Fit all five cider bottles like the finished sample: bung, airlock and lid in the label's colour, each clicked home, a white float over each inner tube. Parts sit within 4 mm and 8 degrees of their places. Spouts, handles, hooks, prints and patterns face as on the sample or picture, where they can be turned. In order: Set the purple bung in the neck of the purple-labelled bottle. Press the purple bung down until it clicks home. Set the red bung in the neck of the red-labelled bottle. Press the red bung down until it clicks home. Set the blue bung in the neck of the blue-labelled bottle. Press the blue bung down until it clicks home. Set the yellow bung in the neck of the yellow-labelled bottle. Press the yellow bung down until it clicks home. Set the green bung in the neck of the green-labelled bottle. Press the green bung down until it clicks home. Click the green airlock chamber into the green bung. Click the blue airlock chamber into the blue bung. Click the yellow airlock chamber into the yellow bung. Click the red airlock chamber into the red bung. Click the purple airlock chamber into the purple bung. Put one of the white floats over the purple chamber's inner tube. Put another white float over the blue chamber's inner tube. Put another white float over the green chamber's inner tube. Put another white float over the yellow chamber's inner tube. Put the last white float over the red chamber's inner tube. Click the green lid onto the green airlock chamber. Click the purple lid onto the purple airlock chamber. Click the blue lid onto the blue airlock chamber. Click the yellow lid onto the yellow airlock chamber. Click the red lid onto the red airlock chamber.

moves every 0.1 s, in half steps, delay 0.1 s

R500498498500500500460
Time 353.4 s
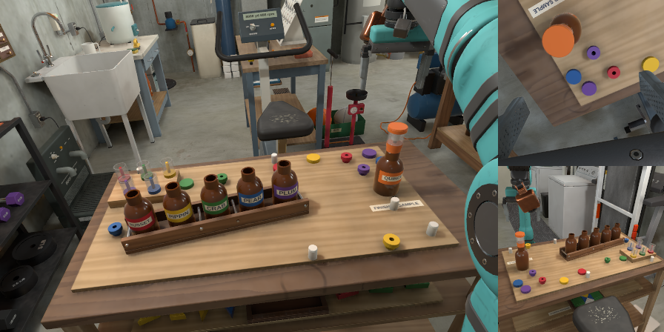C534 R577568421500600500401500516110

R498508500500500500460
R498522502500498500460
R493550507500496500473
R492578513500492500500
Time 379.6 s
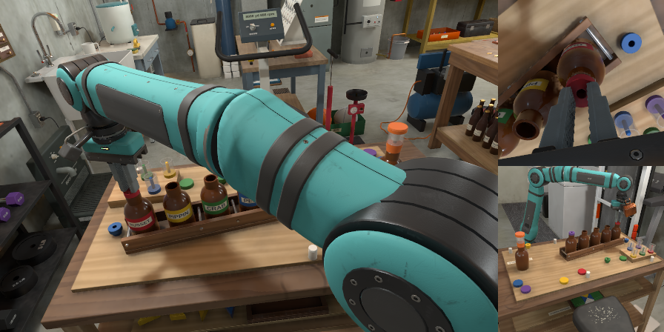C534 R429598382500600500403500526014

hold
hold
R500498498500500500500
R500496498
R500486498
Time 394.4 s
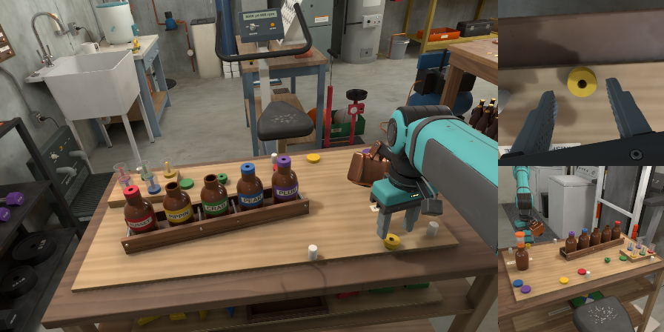C534 R566623363500600500403500476049

R498534498
R498536500
R498530498
R498520498
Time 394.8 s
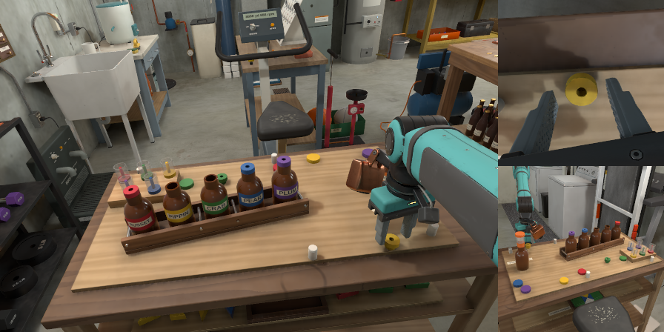C534 R566628363500600500403500476049

R500510498
hold
hold
R500498498500500500460
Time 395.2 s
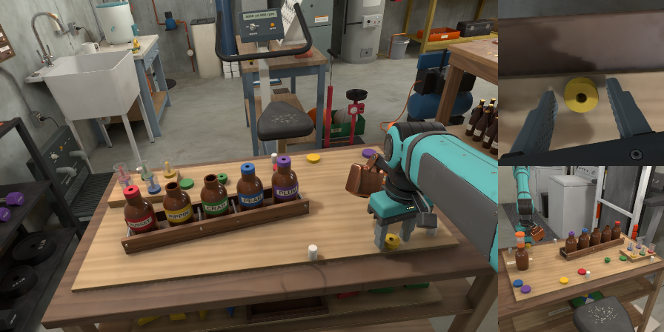C534 R566631363500600500403500476049

R500498498500500500460
R500498498500500500460
R498498498500500500469
R498496498
R498486498
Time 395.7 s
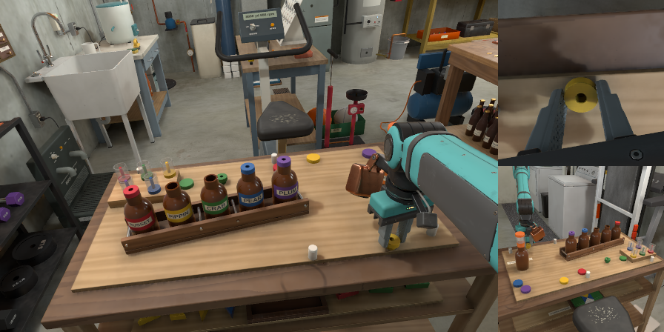C534 R566631363500600500403500476031

R498474498
R496454499
R486438502500498500500
R463420506500494500500
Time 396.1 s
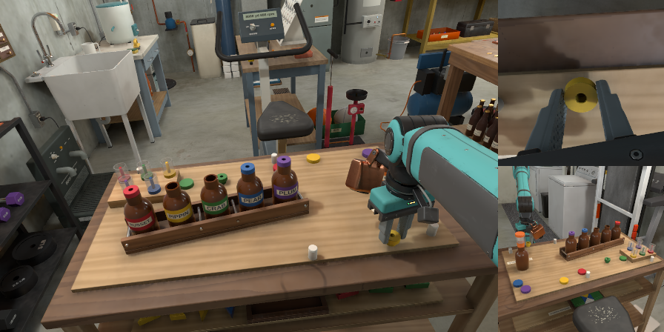C534 R565626363500600500403500476031

R435408512500492500500
R408408518500490500500
R389416521500490502500
R377428525500488502500
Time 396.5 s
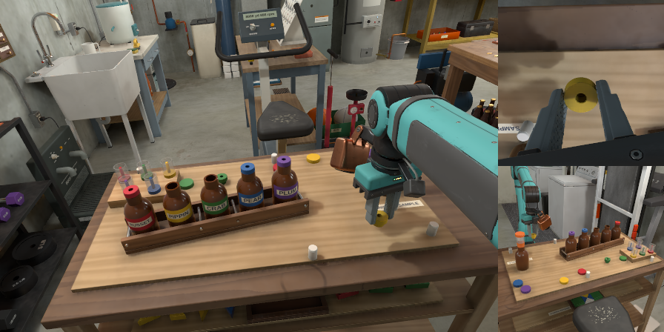C534 R555613365501600500404501472031

R368440525500488502500
R364448525500488502500
R360454526500488502500
R360458526500486502500
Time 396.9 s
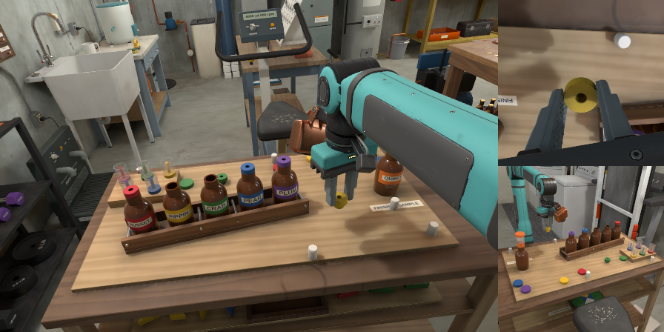C534 R535603369500600500406500465031

R358460526500486502500
R358460526500486502500
R358460526500486502500
R358462528500486502500
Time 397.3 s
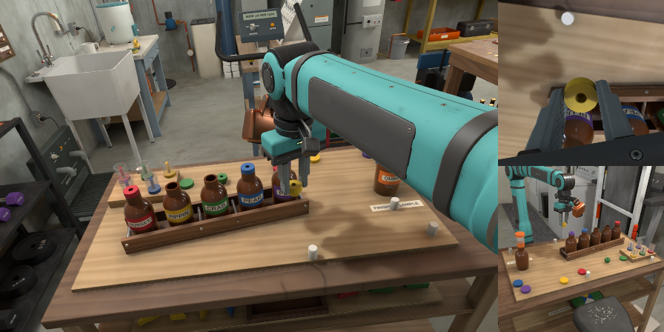C534 R513597374500600500409500458031

R358462528500486502500
R358462528500486502500
R360462526500486502500
R360464526500486502500
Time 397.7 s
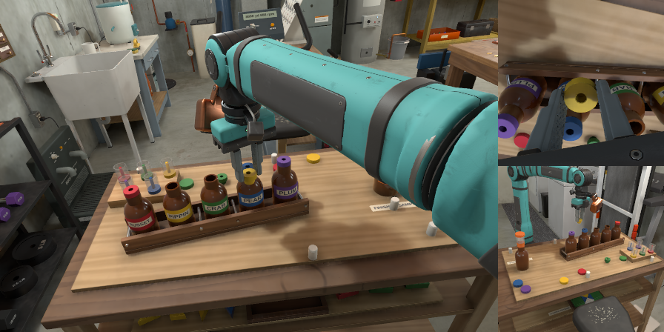C534 R490591378500600500413500451031

R360466526500488502500
R360470526500488500500
R362476526500490500500
R375486522500490500500
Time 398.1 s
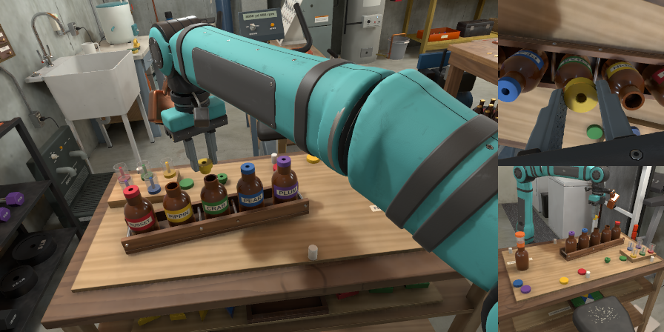C534 R468586383500600500416500445031

R394496519
R425508512500494502500
R454516507
R479516503
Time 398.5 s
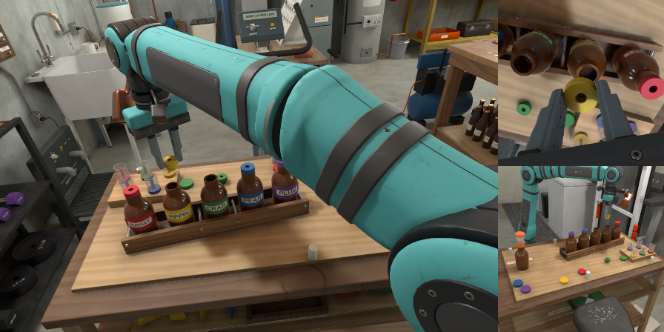C534 R451586386500600499419500442031

hold
hold
hold
hold
R502510498
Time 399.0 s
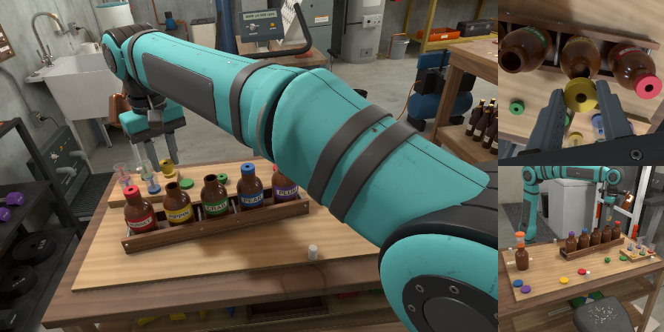C534 R450588386500600499419500442031

R502524498502500500500
R503542496
R503550496502502500500
R501544496500508500500
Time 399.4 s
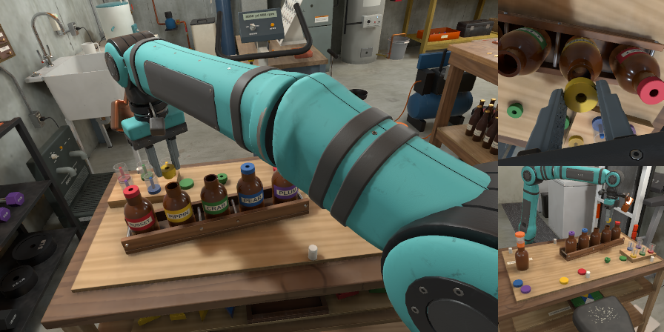C534 R450592387500600500419500442031

R500534498500518500500
R500520498500530500500
R502510498500540500500
R503504496500548500500
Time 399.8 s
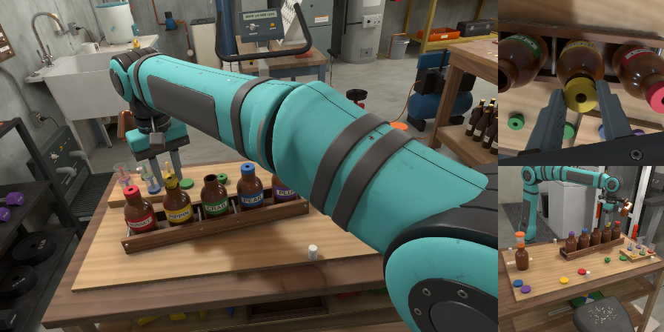C534 R450597386500600500413500450031

R502504498500552500500
R502506498500554500500
R502506498500552500500
R502508498500552500500
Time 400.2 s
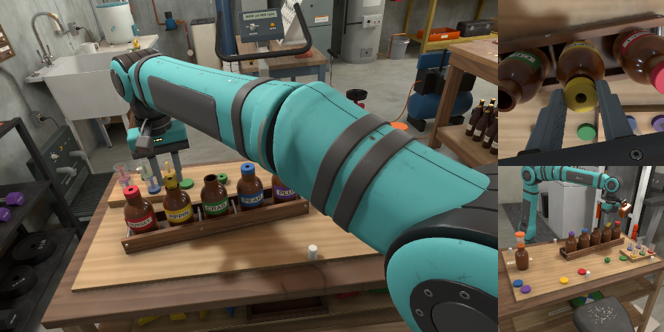C534 R450598386500600500403500476031

R502510498500552500500
R500512498500554500500
R500512498500550500500
R500512498500538498500
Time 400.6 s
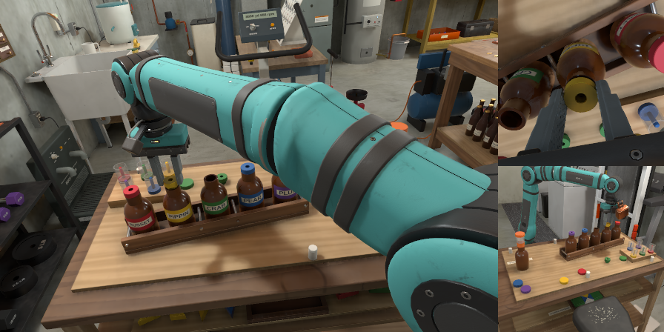C534 R450598386499600500400499504031

hold
hold
hold
hold
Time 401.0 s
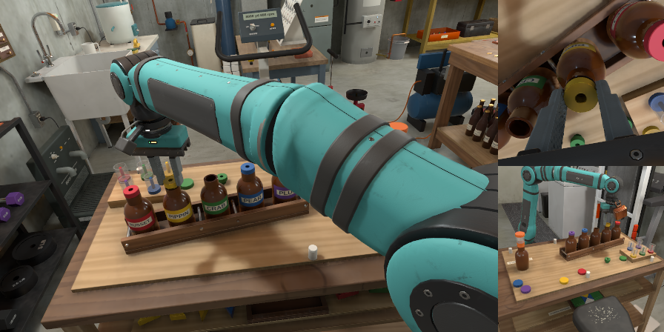C534 R450599386500600500401500517031

R502504498
R502500498500500500510
R502498498
hold
hold
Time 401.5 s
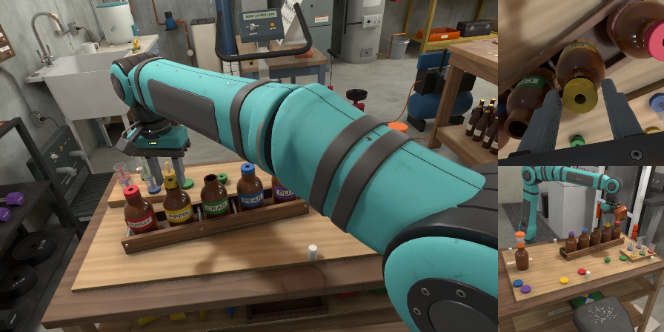C534 R450599387501600500402501517041

R503492496
R500482498
R500470498
R500470498
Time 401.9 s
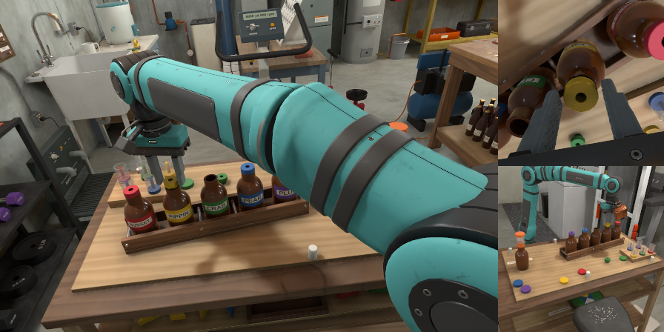C534 R450598387500600500402500517041

hold
hold
hold
R503498496500500500473
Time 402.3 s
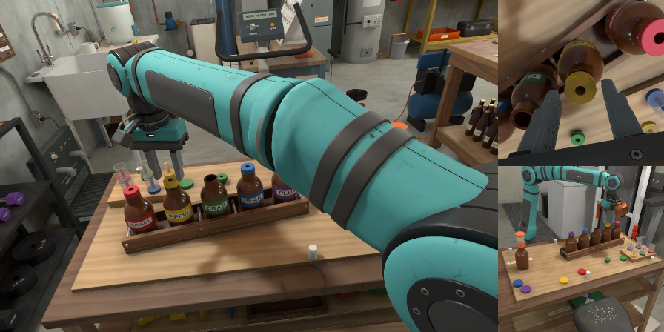C534 R450595387500600500402500517041

hold
hold
hold
R500498498
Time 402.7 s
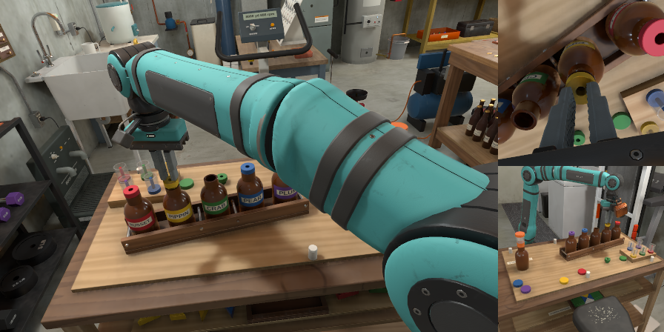C534 R450595386501600500402501517014

R500506498
R500516498
R502526498
R502532498
R502538498
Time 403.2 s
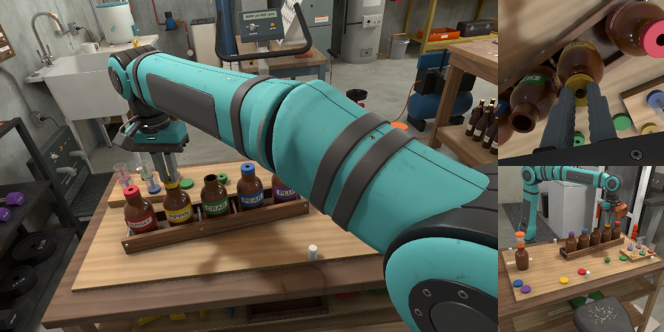C534 R450596386500600500402500517014

R502542498
R502538498
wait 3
R502522498
R502508498500500500500
R502492498
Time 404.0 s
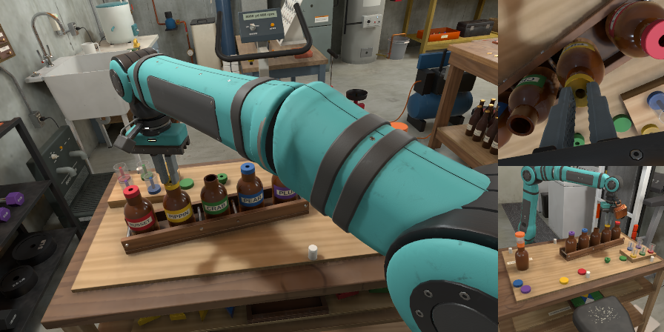C534 R450598386500600500402500517014

R502476500
R510464512500498500500
R520460529
R533480560500494500500
